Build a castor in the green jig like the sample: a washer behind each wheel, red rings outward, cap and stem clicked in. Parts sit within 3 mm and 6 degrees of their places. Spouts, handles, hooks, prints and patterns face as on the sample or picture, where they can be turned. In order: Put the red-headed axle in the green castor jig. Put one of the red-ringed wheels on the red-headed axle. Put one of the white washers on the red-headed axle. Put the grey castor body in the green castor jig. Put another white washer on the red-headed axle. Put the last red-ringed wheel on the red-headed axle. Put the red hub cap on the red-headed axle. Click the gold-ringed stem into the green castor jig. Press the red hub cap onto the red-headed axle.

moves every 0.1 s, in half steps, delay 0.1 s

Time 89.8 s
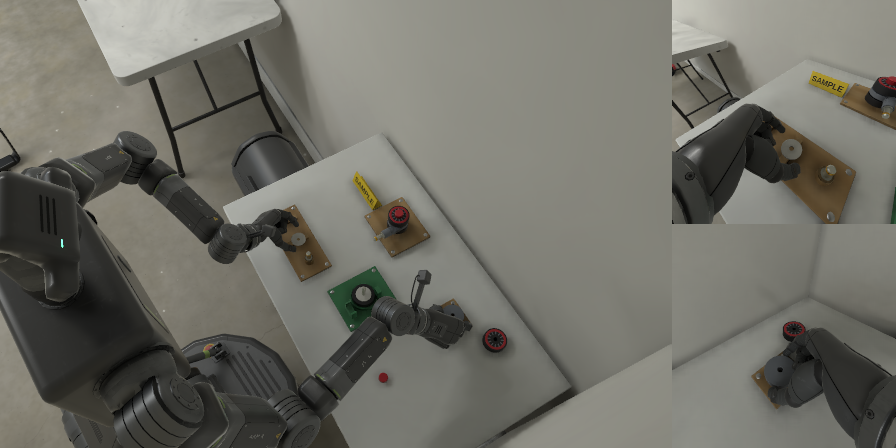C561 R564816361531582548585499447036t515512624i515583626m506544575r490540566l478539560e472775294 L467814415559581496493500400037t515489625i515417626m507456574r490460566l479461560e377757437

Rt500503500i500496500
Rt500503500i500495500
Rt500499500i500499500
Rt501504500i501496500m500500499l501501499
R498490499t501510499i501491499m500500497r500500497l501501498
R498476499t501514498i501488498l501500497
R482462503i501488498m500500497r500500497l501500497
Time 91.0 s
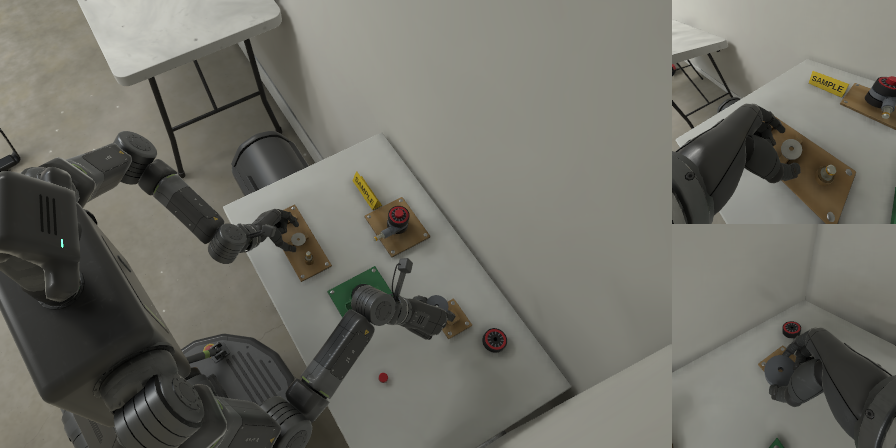C561 R551806364531582548585499447031t515516624i515579625m506544569r490540561l479539555e468778291 L467814415559581496493500400037t515489625i515417626m507456574r490460566l479461560e377757437

R395470525m500500497r500501497l500501498e476510491
R395472525e481508494
R397482526m500500497l500501498e482508499
R401490525e490504499
R414498523m500501498r500501499l500501499e496500501
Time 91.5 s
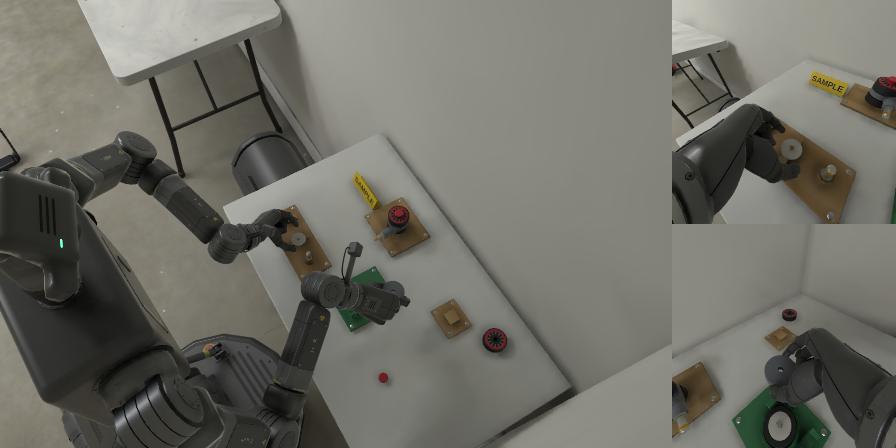C561 R525799370531582549585500447031t515516624i515579625m506544565r490540557l478540552e462781289 L467814415559581496493500400037t515489625i515417626m507456574r490460566l479461560e377757437

R439502516e495502503
R466502509
R485502502t501513498r499502499
hold
hold
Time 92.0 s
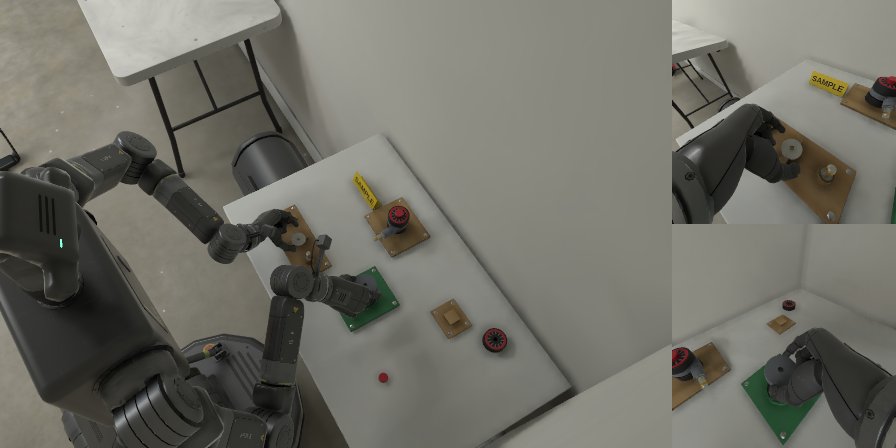C561 R512799374531582549585500447031t515516624i515579625m506545563r490542556l478541551e460781289 L467814415559581496493500400037t515489625i515417626m507456574r490460566l479461560e377757437

hold
hold
hold
R502498499
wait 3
R498502501498500501500 L504510499t500496500i500504500
R495504503494500505500 L508520500
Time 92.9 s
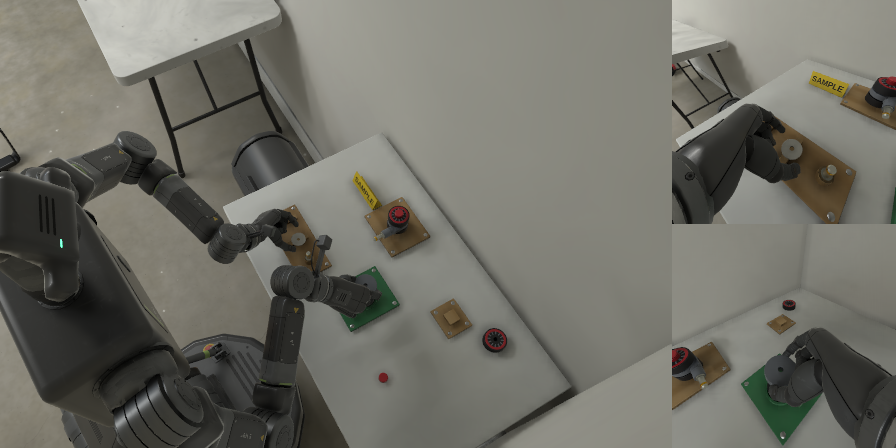C561 R512799374530582549585500447031t515516624i515579625m506545563r490543556l478541551e460781289 L467814415559581496493500400037t515489625i515417626m507456574r490460566l479461560e377757437

R495512503494500505500 L511520499i500504500
R498518501 L511514499t500496500i500506500
R500524500t501512499i501487499 Lt500496500i500506500
R500528500 Lt500496500i500507500
R500534500 Lt500495500i500507500
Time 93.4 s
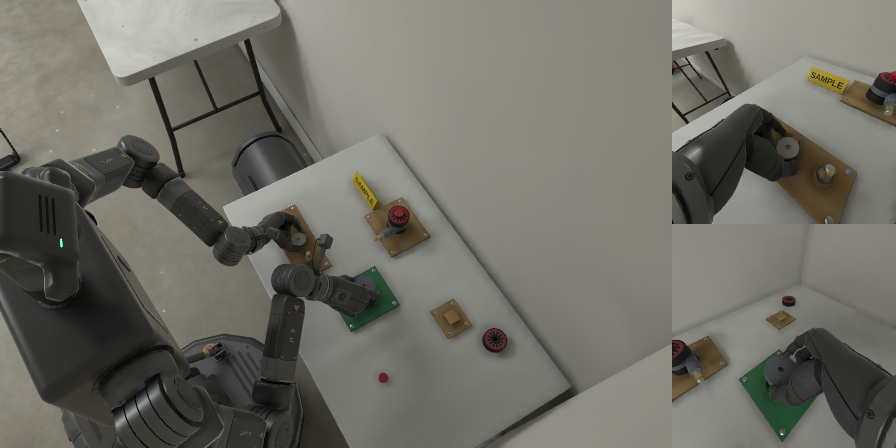C561 R511803375529584546585500447031t515516624i515579625m506545563r490543556l478541551e459781291 L470818415559581496493500400028t515484625i515424626m507456574r490460566l479461560e379759436

R500534500t501513498i501488498 Lt500495499i500507499
R500530500 Lt499495499i500508499
R500524500 Lt499499499i500504499
R499514498t501512498 Lt500494499i501507498r500500499l500500499
L499502498500500500500t500490498i501511497m500500497r500500497l500500497
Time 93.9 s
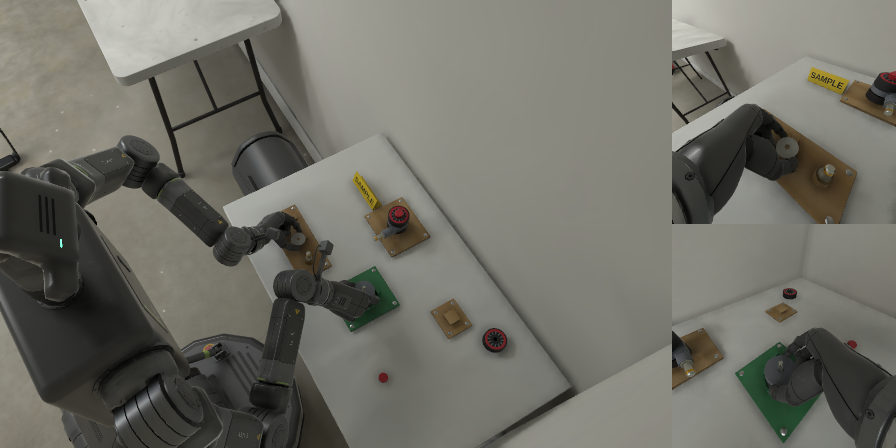C561 R511811375529584546585500447031t515516624i514579625m506545563r490543556l478541551e458782290 L470818415559581496493500400022t515480624i515430626m507456574r490460566l479461560e379759436

Lt501487498i502512497
L500500500i501511498m500500497r500500497l501500497
Lt500488498m500500497r500500497l501499498
Rt501506500i501494500 Lm500500497l501499498
R500500500t500501500i500500501 Lm500500497r500500497l500500498
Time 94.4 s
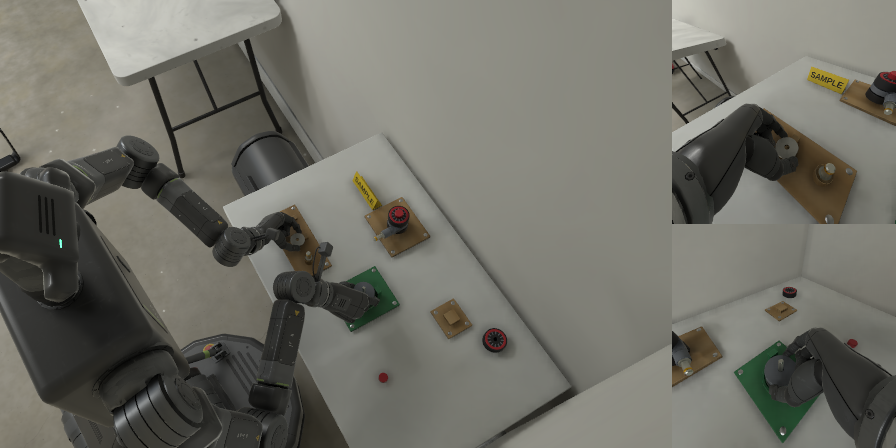C561 R511812374529584546585500447031t515516624i514579625m506545563r490543556l478541551e457782290 L469818415559581496493500400020t516479624i515432625m507456570r490460562l479460556e378759436

Rt500499500i500501500
Rt500498500i500501500 Lm500500497r500499497l500500498
R502498501t500498500i500502499
Rt500497500i500502500e508496500
R500488500t500492500i500508500m500499504r500500503l500499501 L500492500m500499497r499499498l500499498
R501474498t500489500i500509500m500499506r500499504l501498506 L500478500
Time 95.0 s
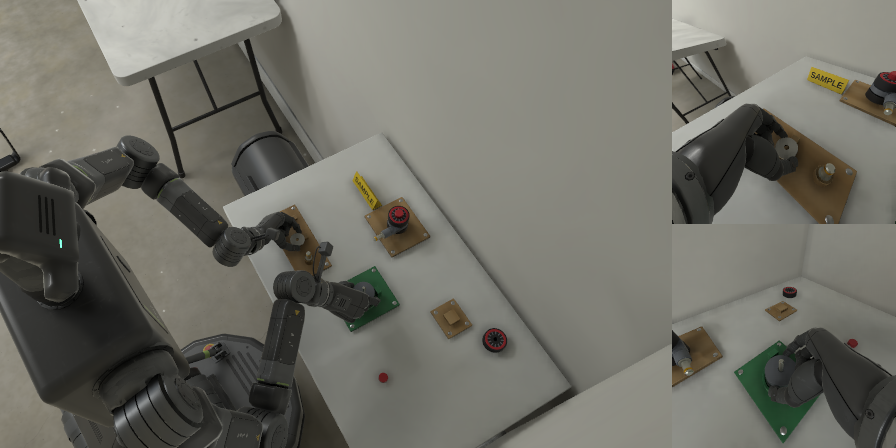C561 R511812375529584546585500447036t515513624i515582625m506545563r490543556l478541551e458782290 L469818415559581496493500400020t516479624i515432625m507456565r490459558l479460553e378759436

R503448497m500500506r500498507l500499504 L506454495e507486512
R511422491m500500506l500499503 L512430489t501492499i501508498r500499499l500499499e517482513
R533422480m500500505r500501503l500500502 L529426471500502500500t501495499i501505499m500500501r500499500l500500501e536486504
R565450469501502498500m500499504r500500502 L552442451500506500500m500500502r500500502e559500484
R591484460502502499500r500500502l501500502 L572460433500508500500m500501503l501501502e579510467
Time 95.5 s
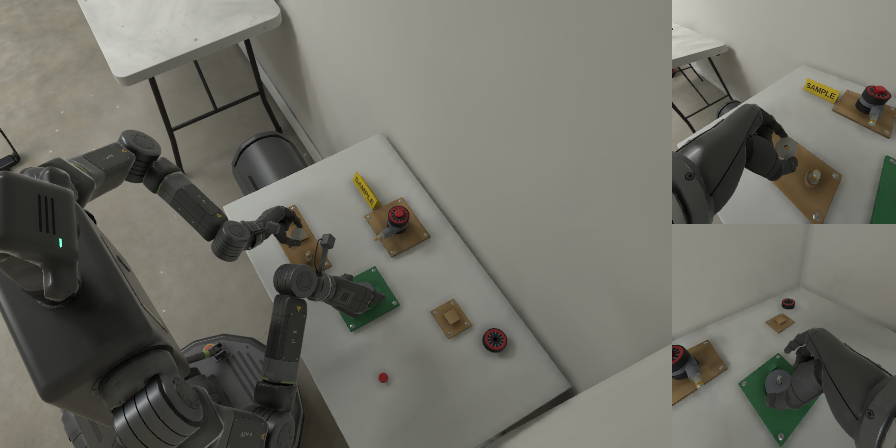C561 R514799373529584546585500447050t515502624i515591625m506544572r490541563l478540556e462781290 L472807413559581496493500400021t515479624i515431625m507455563r490458556l478458551e382756437

R600510456502502499500m500500501r500499503l501500502 L580472427502506501500e584512456
R600522456503502497500m500500501r500500502 L580478426502506501500r500500501l501500501e586510448
R600526456503504497500r500499501 L578480425500508500500m500500501r500500501e583504445
R600526456505504497500l500500501 L576480426500508500500e579500444
R600524458 L576478426501508498500e576496441
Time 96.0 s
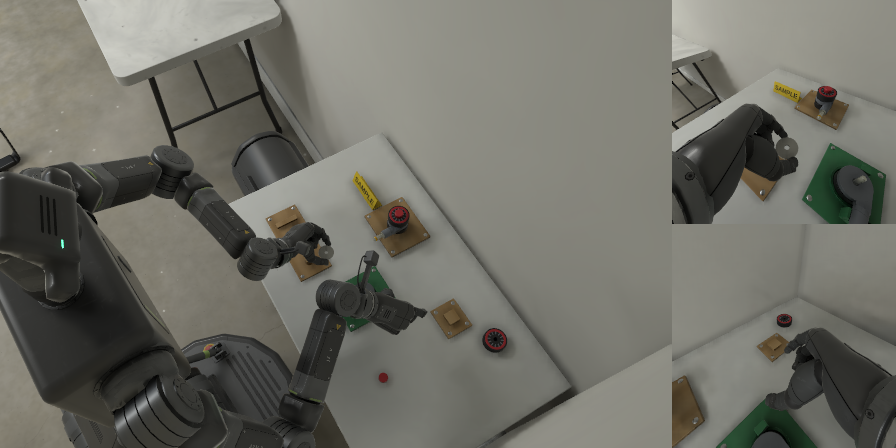C561 R541801362531582547583500445050t515502624i515591625m506543574r490540566l479540559e473775282 L493799393558581492486500401021t516480624i515431625m507456566r490458559l479459553e406758424

R600526458503502497500 L573488428500506500500e570496437
R600524458503502497500 L570502431498506499500e561496434
R598526458503504497500 L556512445498506499500e545498445
R600524458503504497500 L536518463501506498500t500492499i500507499e528500460
R595524459 L518516482t500491499i501508498m500500499r500500499l500500499
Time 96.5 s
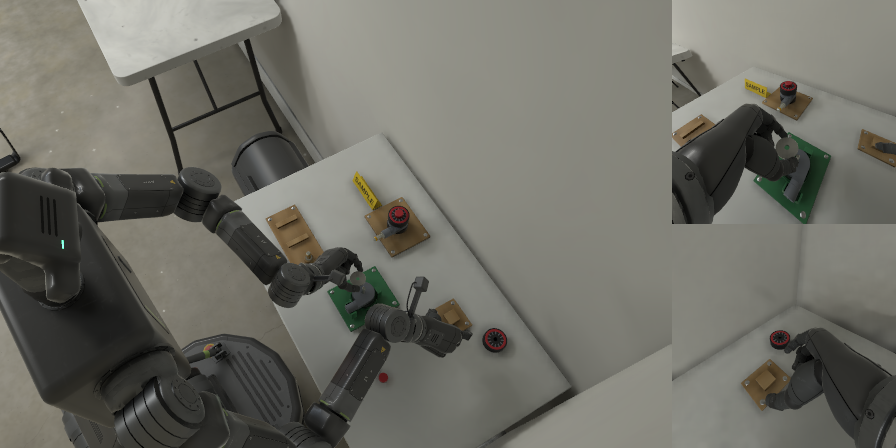C561 R564807353534580549582500443050t515502624i515591625m506543574r490540566l478539559e479771280 L509799378557581489481500402021t516480624i515431625m507456566r490458559l479459553e418757411

R590522462503502497500 Lt500494499i500505499
R576518468 L499500498l501500500
R555514476501502498500 Lm500500501r500500501l500500501
R531506486501502498500
hold
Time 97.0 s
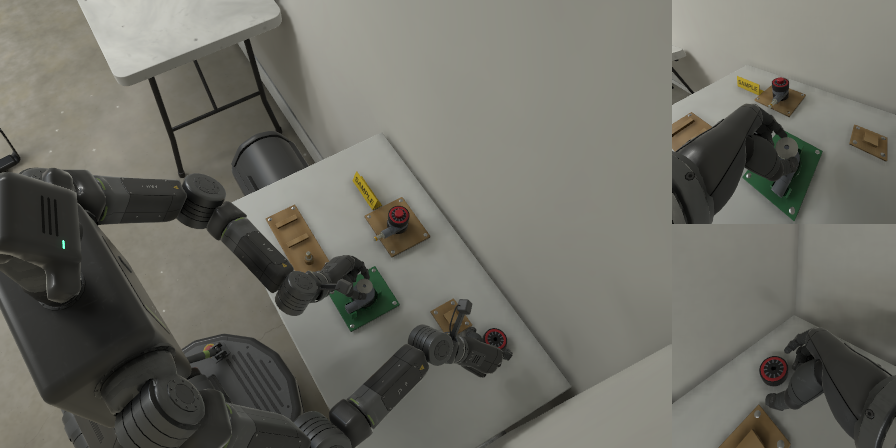C561 R585813344536579550581500442050t515502624i515591625m506543574r490540566l478539559e487765284 L512801376558581489480501402021t515479624i515431625m507456566r490458558l479459553e420758408

R500498500
R498496501
L498498501
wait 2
R496496501 L498498501
R493496502 L495498503
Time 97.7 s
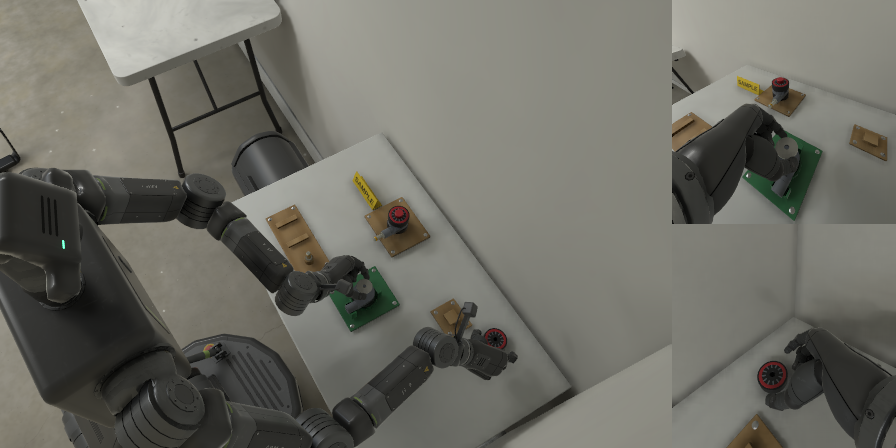C561 R587814343536579550581500442050t515502624i515591625m506543574r490540566l478539559e488765285 L512801376558581488480501402021t515479624i515431625m507456566r490458559l478459554e420758408

hold
hold
hold
R502512509t500503500i500497500 L498504499
R506524516t500505500i500495500 L499510498i501507499
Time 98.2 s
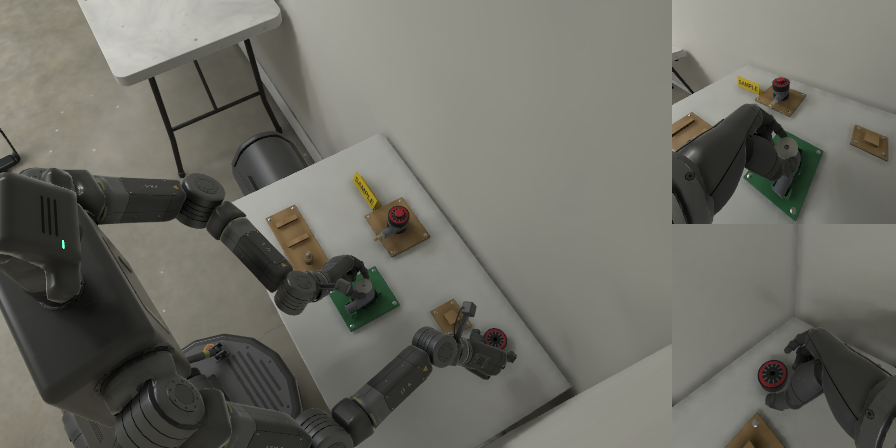C561 R587814343536579550581500441050t515502624i515591625m506543574r490540566l478539559e488765284 L511801376558581489480501402021t515479624i515431625m507456566r490458559l478459554e420758409

R507526519t500505500i500495500 L499518498
R506518514t500505500i500495500 L498522499
R504510509t500505500i500495500 L498524501
Ri500495500 L496522499
Rt500504500i500495500 L496514501
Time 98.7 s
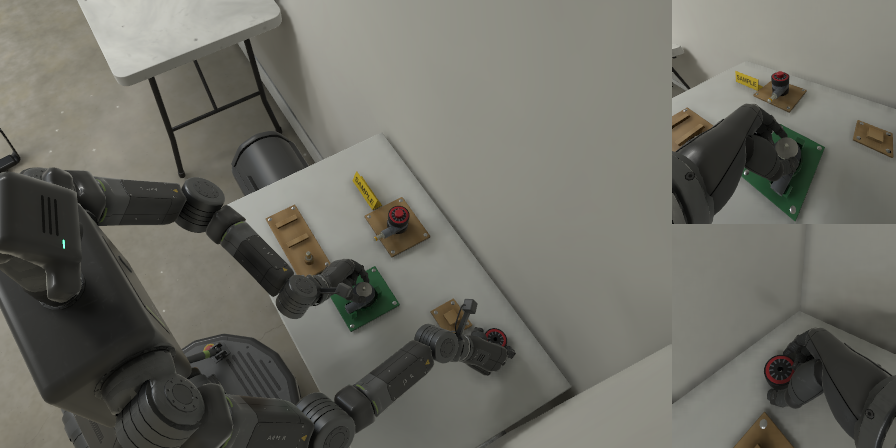C561 R589819347536579550581500442039t515509624i515583625m506543574r490540566l478539559e489764291 L512807376558581488480501402021t515479624i515431626m507456566r490458559l478459554e419760407

Rt500504500i500495500
Ri500495500
Rt500499500i500499500
Rt501504500i501495500m500500499r500500499
Rt501510499i501491499m500500497r500500497l501500498
Rt501514499i502488499
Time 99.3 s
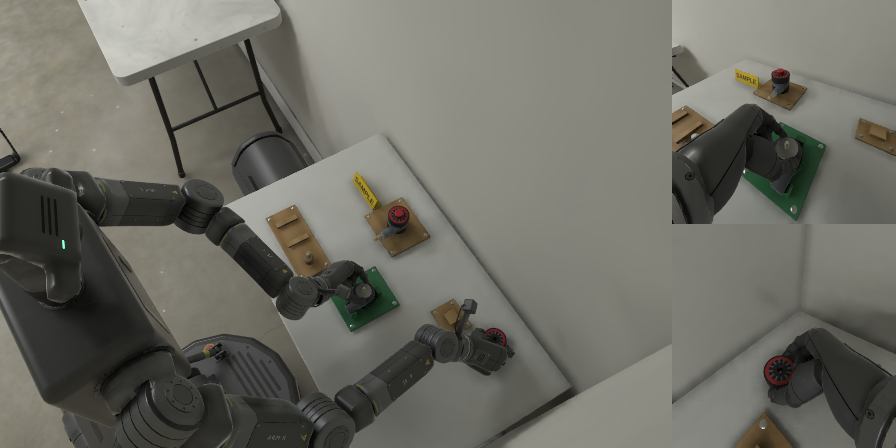C561 R589819347536579550581500441034t515512624i515578625m506543574r490540566l478539559e489764291 L511808375558581488480501402021t515479624i515431626m507456566r490458559l478459554e419760406

R496488501i501488498m500500497r500500497l501501497 Lt500497500i501503500
R496472501t500514499i501486498m500500497r500500497 L498498499t500499500i500501500
R477458506499498502500m500500497l501500498e498504472 Lt500501500i500499500
R445454517499494502500m500500497r500500497l500500498e483514458 Lt500502500i500498500
R414458529500490500500t501514498m500500497l500500498e470526452 L498496501t500503500i500498500
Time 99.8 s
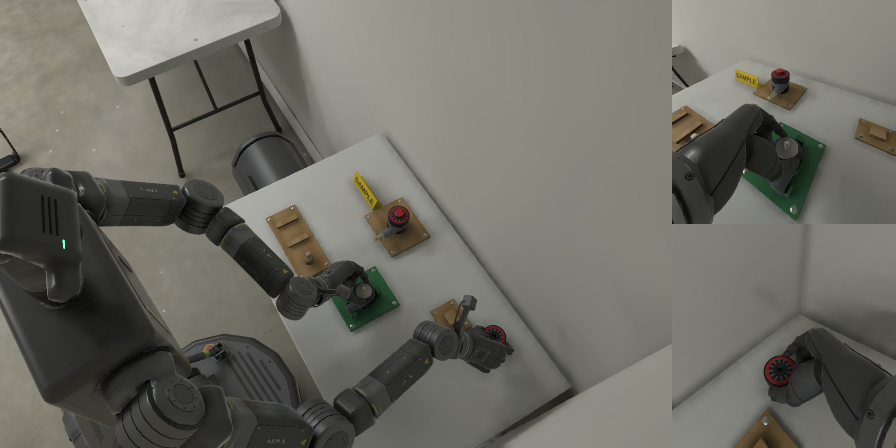C561 R584813348535579551582500443032t515513625i515577625m506543568r490540561l479540555e487765286 L511808375558581489480501402023t515481624i515429626m507456567r490458559l478459554e419760406

R398464535501490498500e462530458 Lt500503500i500497500
R395468538500490500500m500500497r500501497l500501498 L493488502t500508500i500490499m500500503r500500502l500500502
R393470539500488500500 L487474502t500505500i500491499m500501505r500502503
R393472539500488500500 L466468515499502498500t500503500i500494500m499500506r500502504e481494538
R391472539500488500500m500501498r500501499l500501498 L440472535498506493500r500502503l500500502e453498568
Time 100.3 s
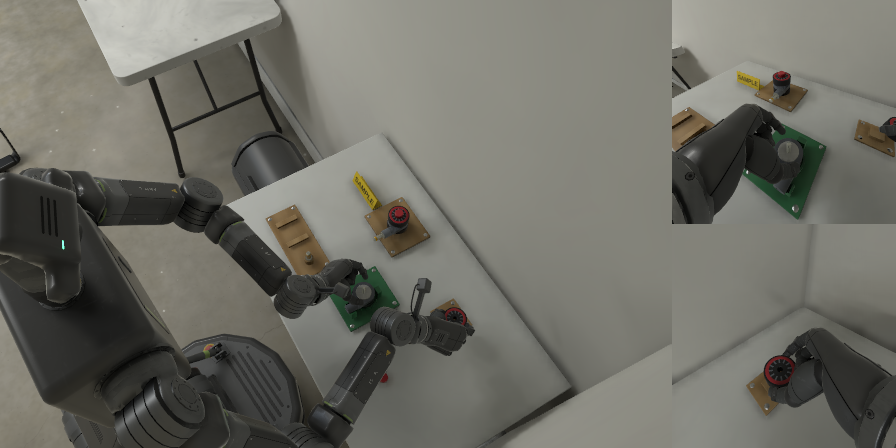C561 R558806357530579553587500451032t515513624i515577625m506543565r490541557l478541553e478772278 L509804376558580488479500402034t515487624i515419625m507457571r490460562l478459555e417760409

R390470541500488500500 L418486553495508488500m500500503r500500502e423502586
R393472539500488500500 L406500564494508484500r500500502e401504588
R395474538500488500500m500501499r500501499 L403510568494508484500m500500501l500500501e388500584
R393478537500488500500 L403516568496510484500r500500502e382492576
R395482538500488500500 L404516566496510484500l501502502e380482569
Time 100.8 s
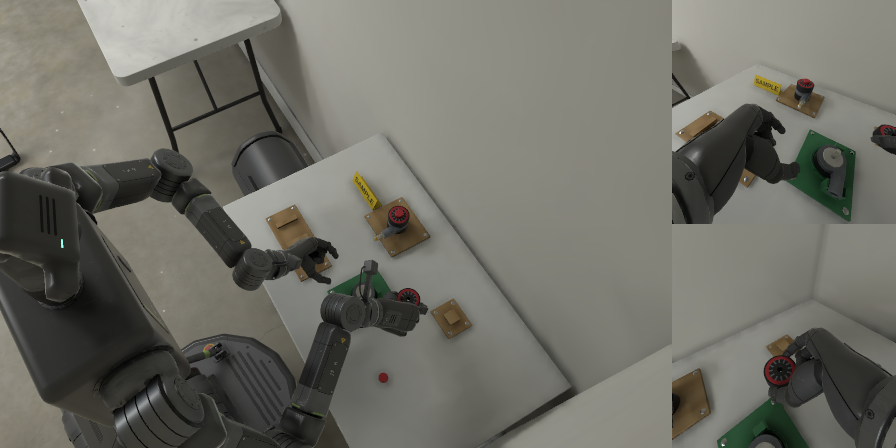C561 R534800366526579556591500459033t515513624i515577625m506545563r490542556l478542551e471776277 L489804390565573481473500404035t515487624i515419626m506457574r490460565l478459557e399760427

R398490537500490500500 L406514566494510484500l501502502
R411498532502492501500e470516510 L421512556496508486500l501501501e385486537
R435502523502494501500 L443510539497506489500l500500501e411494518
R466502511500496500500 L469504522498504493500e448496508
R486500504 L489500509
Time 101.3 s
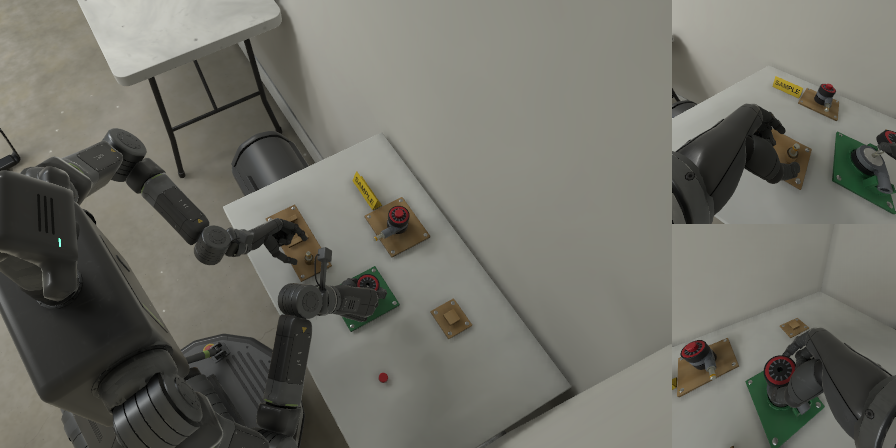C561 R513798374522579558594500465033t515513624i515577625m506545562r490542556l478542551e463780279 L470807403572565474466500406035t515487624i515419626m506456574r490460566l479461559e371757439

R498500501500498500500
hold
hold
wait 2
R502500499
R503500497 L502500499
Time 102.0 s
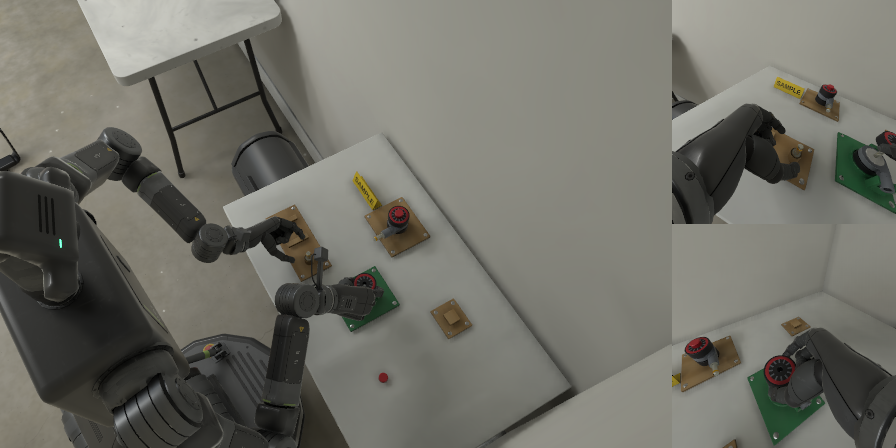C561 R512799374521579558594500466033t515513624i515577625m506545562r490542556l478542551e462780279 L470807403572564474466500406035t515487624i515419626m506456574r490460566l478461560e368756439

R503500497
hold
hold
R498502501 L500498500t500497500i500503500
R495504503 Lt500495500i500505500
R493510502 Lt500495500i500506500
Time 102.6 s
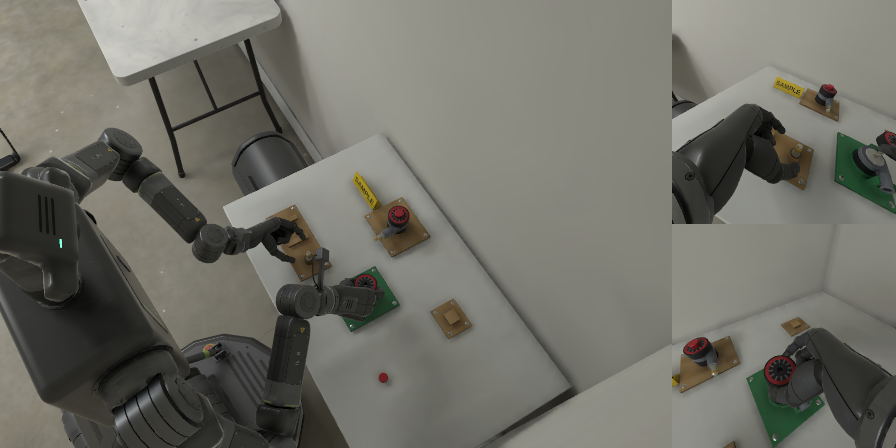C561 R512799374521579558594500466033t515513624i515577625m506545562r490542556l478542551e462780279 L470807403572564474466500406033t515486624i515421626m506456574r490460566l478461560e369756439

R496516501 Lt500496500i500505500
R498524499 Lt500496500
R500528500 Lt500498500i501504499
R500528500 Lt500493499i501509498m500500498r500499498l501500498
R500522500 Lt499500500i500502500m500500501r500499500l501500500
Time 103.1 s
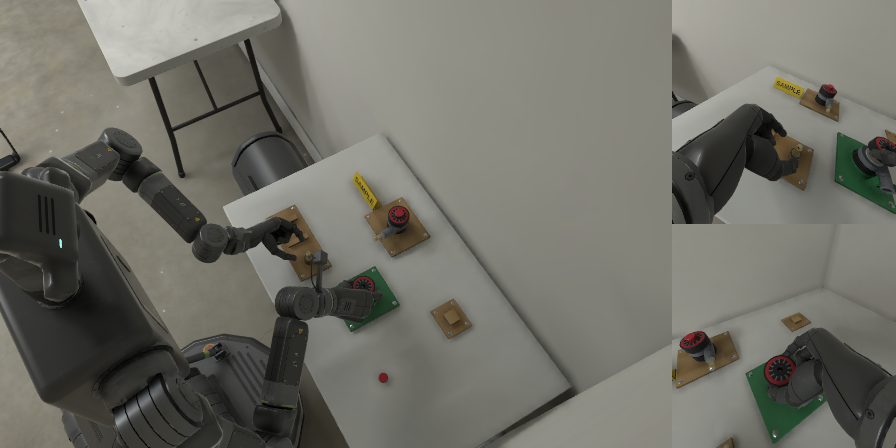C561 R511804374521579558594500466033t515513624i515577625m506545562r490542556l478542551e460781279 L470807403572564474466500406024t515480624i515427626m506456574r490460566l478461560e369756439

R500512500 Lt500496500i500504500m500500499r500500499l500500499
Lt500502501i499496501m500500501r500500501l500500501
R501500498 Lt500501500
hold
hold
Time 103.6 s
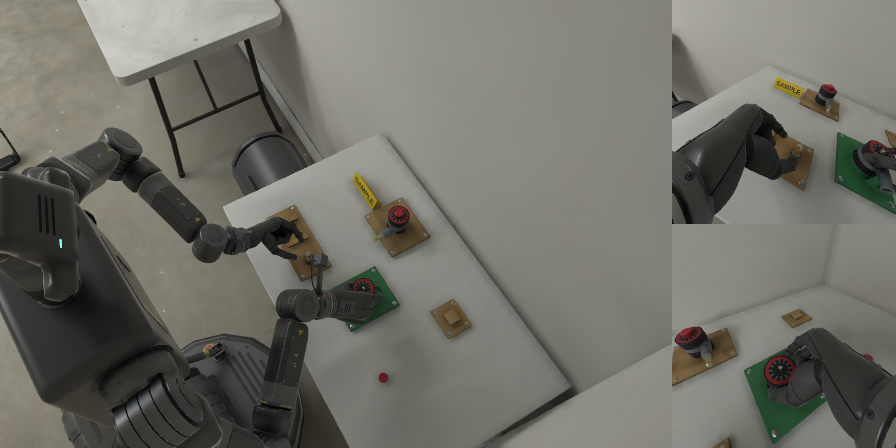C561 R511807374521579558594500466033t515513624i515577625m506545562r490542556l478542551e459781279 L470807403572564474466500406021t515478625i515429626m506457574r490460566l479461559e369756439

Rt500512498i501487498r500501500
R500500500t500506500i501494500
Rt500499500i500501500r500499500
R500498500r500499500
R500496500t500499500i500502500
R501494498t500498500i500502500
R498484493t500496500i500504500
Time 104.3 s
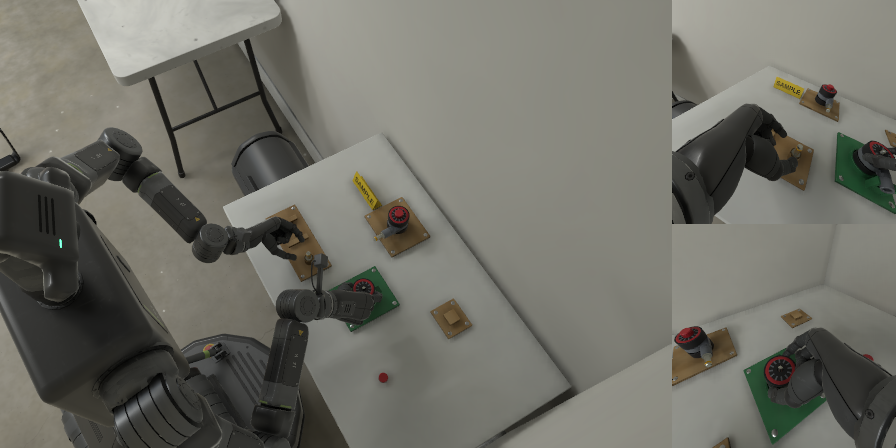C561 R511807374521579558594500466036t515512624i515580625m506545562r490542556l478542551e459781279 L470807403572564474466500406022t515479624i515428626m506456574r490460566l479461560e369756439

R497474482500502500500t500492500i500509500m500499505r500500503l500498503
R496472463500510500500t500494500m500498507r500499503l500499503
R500480444499518502500m500499508r500499507l501498505e492498471
R508500423499524502500m500500506l501499502e485498458
R515518406498528501500m500500505l500500502e480498448
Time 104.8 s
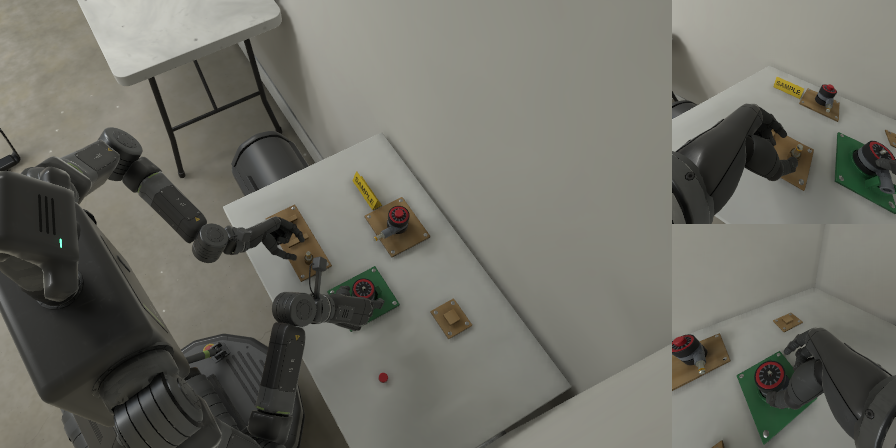C561 R511802368524579557592500460047t515504624i515589626m506543569r490541560l478540554e458781275 L470807403572564474466500406022t515479624i515428626m506456574r490460566l479461560e369756439

R517530399498534501500t500501500r500500502l501499503e471498448
R517530401498536499500r500500502e471496456
R516530403498536501500l501499503e470496460
R518530403498536501500r500500502e471496462
R519530408499536502500l500500501e474496467
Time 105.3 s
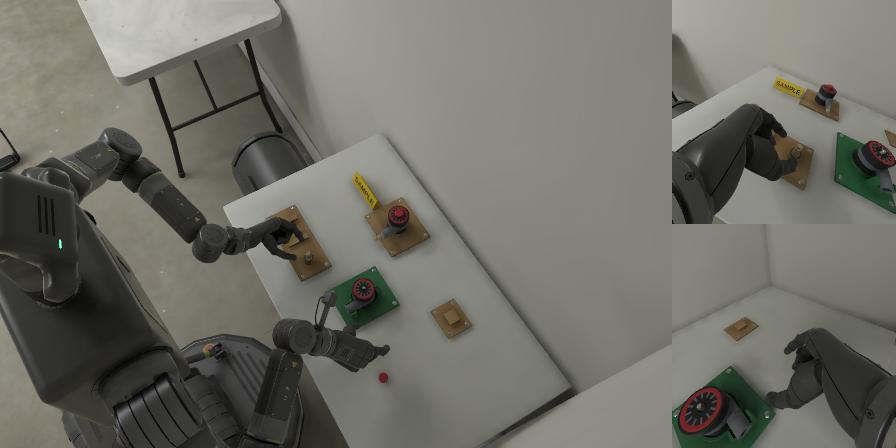C561 R516809341539580545575500434047t515505624i515589626m506543574r490540565l479539559e450780261 L470807403572564474466500406022t515479624i515428626m506456574r490460566l479461560e369756439

R516528415499532502500e479496473
R513520435498524501500e485496481
R509512457498516499500
R504506480
R502502494500504500500
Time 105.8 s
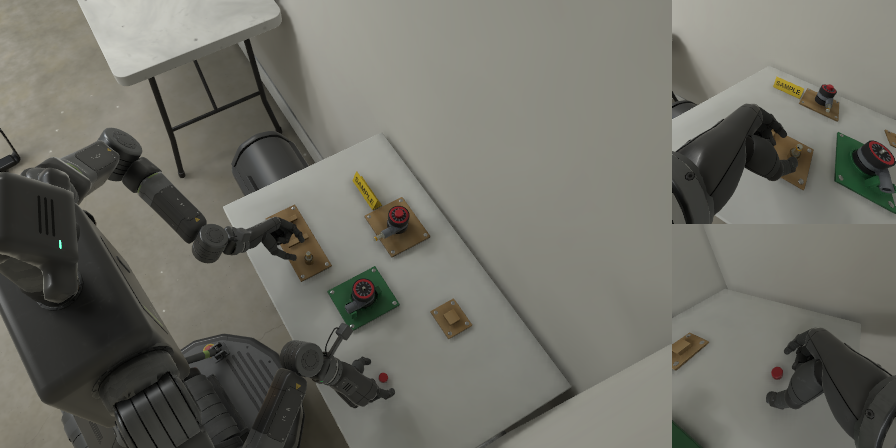C561 R519815324547581536560500420047t515505624i515589626m506543574r490540566l479539559e447779257 L470807403572564474466500406022t515479624i515428626m506456574r490460566l479461560e369756439

hold
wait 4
R499500502
hold
hold
hold
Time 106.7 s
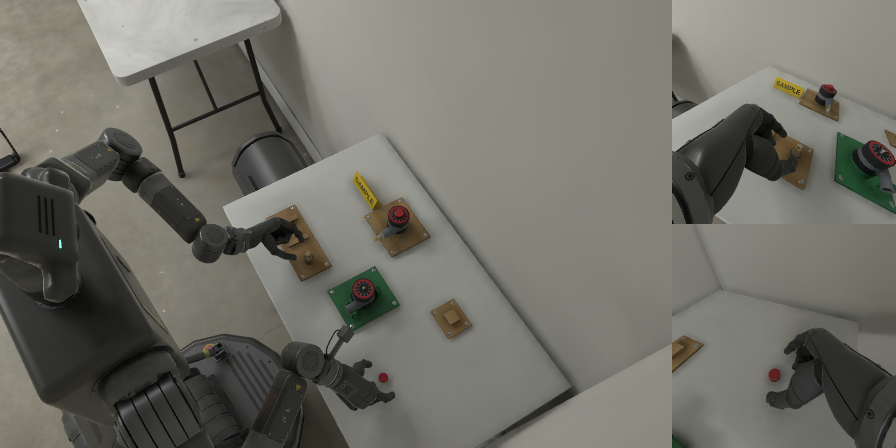C561 R519815323548581535559500419047t515505624i515589626m506543574r490540566l479539559e447779257 L470807403572564474466500406022t515479624i515428626m506456574r490460566l479461560e369756439

R501504502498500499500t500505500i500496500
R501510504
R500512506i500496500
R503508505t500504500i500496500
R505506504t500504500i500496500
R505506504i500496500
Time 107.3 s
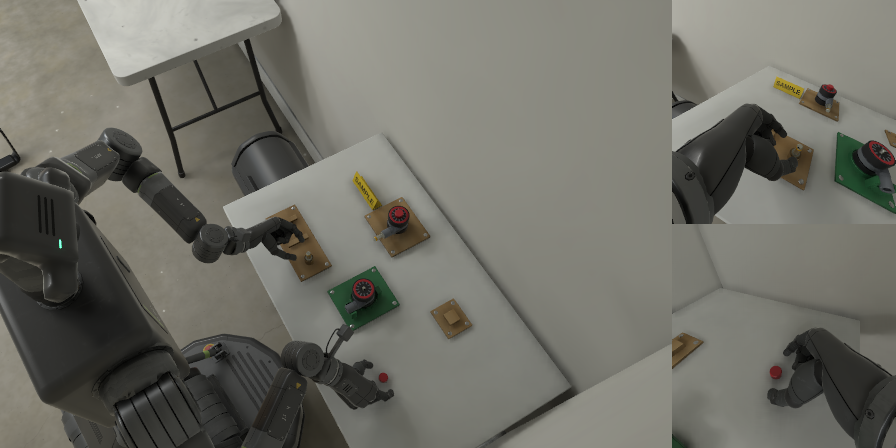C561 R519817324548581534559499419039t515510624i515584626m506543574r490540566l479539559e446780258 L470807403572564474466500406022t515479624i515428626m506456574r490460566l479461560e369756439

R503506503t500503500i500495500
R503504503t500503500i500495500
R504504501t500503500i500495500
R504504501t500504500i500494500
R503506503t500504500i500494500
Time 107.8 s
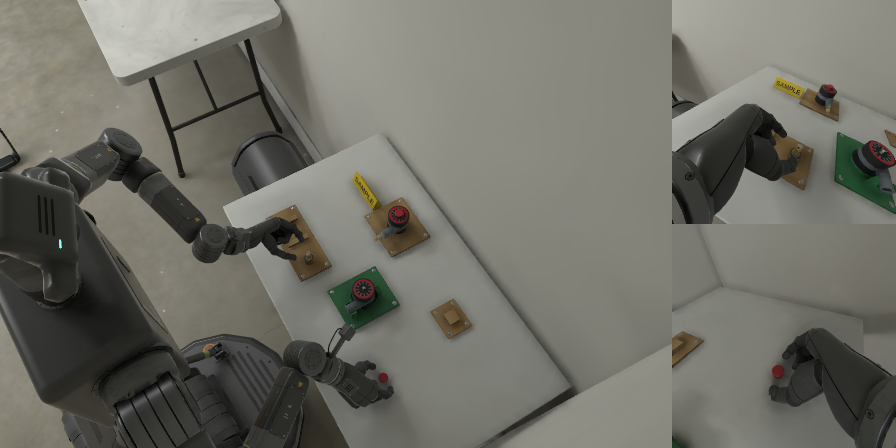C561 R520819325548581534559500419031t514515624i515577626m506543574r490540566l479539559e447780259 L470807403572564474466500406022t515479624i515428626m506456574r490460566l479461560e369756439

R503504503t500504500i500494500
R503502503t500504500i500494500
R502504501t500504500i500494500
Rt500504500i500494500
Rt499505500i500494500
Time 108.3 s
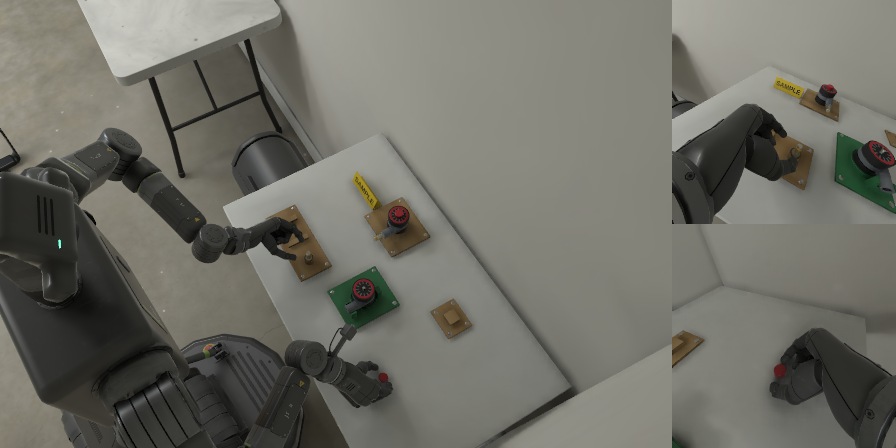C561 R521820326548581535559500419021t516520624i515568626m506543574r490540566l479539559e447780260 L470807403572564474466500406022t515479624i515428626m506456574r490460566l479461560e369756439

Rt499505500i500494500
Rt499505500i500493500
Rt499505500i501493500
Rt499506500i501493500
Rt499503500i501494500
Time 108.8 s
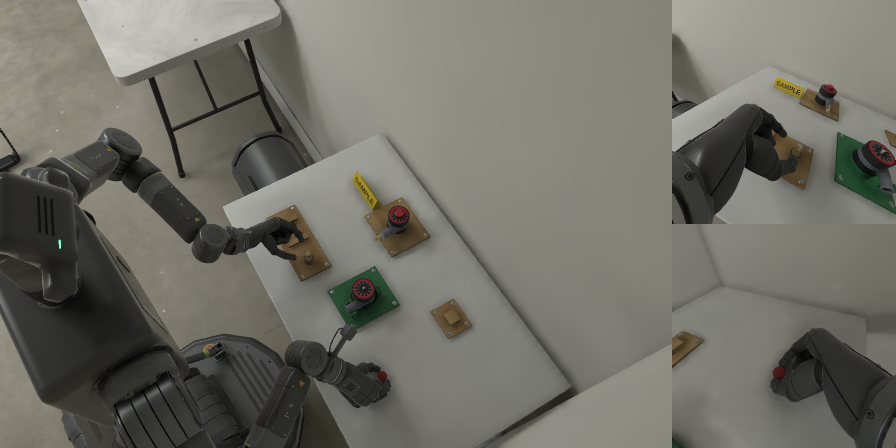C561 R521820325548580535559500419012t516525625i515560626m506543574r490540566l479539559e447780260 L470807403572564474466500406022t515479624i515428626m506456574r490460566l479461560e369756439

Rt499506499i501494498r500500499
Rt500510497i502490496m500500497r500500497l500501498
R502496501t500512497i502489495l501500497
R502482501t499510497i501490496m500500497r500500497
R500464515499494502500t500508498i501493497m500500497r500500497l501500497e515496498
